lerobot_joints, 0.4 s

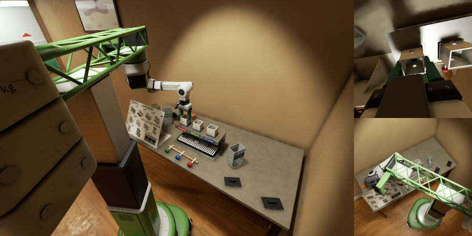R joints -16 63 102 127 -61 -97 -83, 500 -235 220, 1 1 -100, -50 -86 -1, 58. Torso joints 595. Base. Camera -498 -367 890, 82 16 -55, 14 -99 -8
{"j1.pos": -15.7, "j2.pos": 63.3, "j3.pos": 102.4, "j4.pos": 127.5, "j5.pos": -61.4, "j6.pos": -97.4, "j7.pos": -82.8, "grip.pos": 62, "t1.pos": 595.4, "forward.pos": 0.0, "left.pos": 0.0, "turn_left.pos": 0.0}

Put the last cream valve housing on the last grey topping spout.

{"j1.pos": -16.1, "j2.pos": 62.9, "j3.pos": 103.2, "j4.pos": 127.2, "j5.pos": -60.6, "j6.pos": -96.7, "j7.pos": -82.4, "grip.pos": 52, "t1.pos": 595.3, "forward.pos": 0.0, "left.pos": 0.0, "turn_left.pos": 0.0}
